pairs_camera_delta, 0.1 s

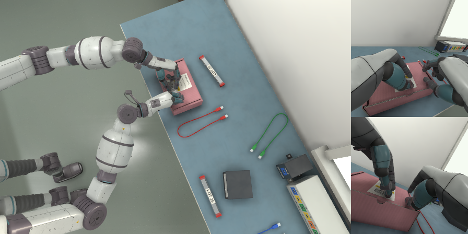R 11 -78 1285, 62 -3 78, 74 -31 -60, 4, tips 21 41 152, 23 78 155, 9 54 93. L -12 -144 1304, 27 78 57, -94 33 -1, 4, tips 16 -38 155, 24 -70 155, 9 -55 93. Base. Camera 2123, 1 -25 -97

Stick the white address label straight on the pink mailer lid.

R: position x=+1 y=+1 z=+6 rotation rx=-0.2 ry=-0.2 rz=+0.1 grip=+14 thumb thumb_x=-1 thumb_y=-13 thumb_z=+3 index index_x=+0 index_y=+0 index_z=+0 middle middle_x=+0 middle_y=+0 middle_z=-1 | L: position x=+40 y=-2 z=+10 rotation rx=+0.0 ry=-0.3 rz=+0.3 grip=+1 thumb thumb_x=+1 thumb_y=+1 thumb_z=+0 middle middle_x=+0 middle_y=+0 middle_z=+0 | base forward=+0 left=+0 turn_left=+0.0
